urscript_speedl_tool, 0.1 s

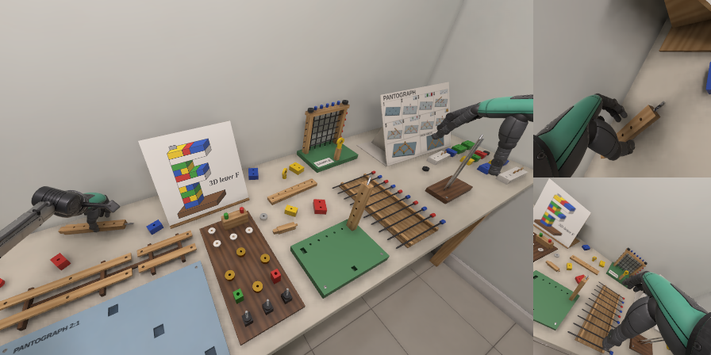R 397 247 379, -7 99 13, -44 -14 89, 96, tips 15 -12 123, 21 106 124, 4 106 125, -13 107 122, -28 104 102. L -523 557 453, -27 96 -4, 13 0 -99, 43, tips 15 -18 125, 24 -76 126, 6 -75 125, -10 -40 66, -21 -39 60. Base. Head 0 35. Camera 1355, 0 64 77, 100 0 0

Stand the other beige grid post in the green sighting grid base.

speedl(in_tool([0.000, 0.000, 0.000, 0.00, 0.00, 0.00]), a=5) # right
rq_move(0) # right
set_thumb([0.000, 0.000, 0.000]) # right
set_index([0.000, 0.000, 0.000]) # right
set_middle([0.000, 0.000, 0.000]) # right
set_ring([0.000, 0.000, 0.000]) # right
set_little([0.000, 0.000, 0.000]) # right
speedl(in_tool([0.018, -0.003, 0.040, 0.00, 0.00, 0.00]), a=5) # left
rq_move(140) # left
set_thumb([0.000, 0.000, 0.000]) # left
set_index([0.000, 0.000, 0.000]) # left
set_middle([0.000, 0.000, 0.000]) # left
set_ring([0.000, 0.000, 0.000]) # left
set_little([0.000, 0.000, 0.000]) # left
set_base([0.000, 0.000, 0.00])
set_head([0.00, 0.00])
